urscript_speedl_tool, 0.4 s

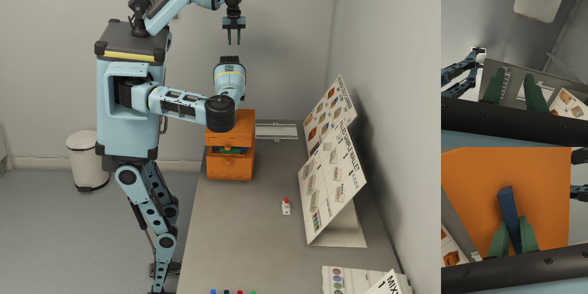R 26 798 1576, 2 100 0, -99 2 13, 17. L 54 680 2133, 1 100 0, 100 -1 -1, 32. Base. Camera 1036, -1 51 86, 100 2 0

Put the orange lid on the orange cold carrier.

speedl(in_tool([-0.007, 0.014, 0.078, 0.07, 0.07, -0.02]), a=5) # right
rq_move(255) # right
speedl(in_tool([0.000, 0.000, 0.000, 0.00, 0.00, 0.00]), a=5) # left
rq_move(182) # left
set_base([0.000, 0.000, 0.000])
